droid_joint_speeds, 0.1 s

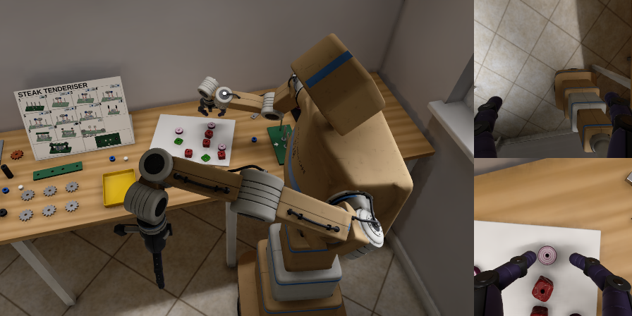R joints 12 27 9 85 24 -101 150, 339 -582 89, -6 -34 -94, -99 14 1, 41, tips 0 -29 146, 0 29 146. L joints 130 1 -146 48 -84 64 -151, 483 256 438, 0 0 -100, 0 -100 0, 126, tips 0 75 146, 0 -74 147. Torso joints 607. Base. Camera 347 701 1336, -6 -63 -77, -100 8 1

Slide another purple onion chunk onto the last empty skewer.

[0.07, -0.07, -0.07, -0.24, 0.03, 0.21, 0.07, 0.67, 0.000, 0.000, 0.000, 0.000, 0.000, 0.000, 0.01, 0.00, 0.01, 0.00, -0.01, -0.01, 0.00, 0.00, 0.000, 0.000, 0.000, 0.000, 0.000, 0.000, 0.000, 0.000, 0.000, 0.00]
